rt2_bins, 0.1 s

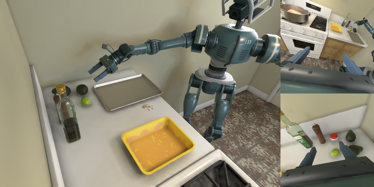R 576 -731 192, 62 -60 -50, -71 -71 -2, 75. L 330 404 286, 57 -70 -43, -75 -66 9, 110. Camera 1249 -356 659, -78 -15 -60, -24 97 8

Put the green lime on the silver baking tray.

0 127 124 129 126 127 128 81 128 128 128 128 128 128 0
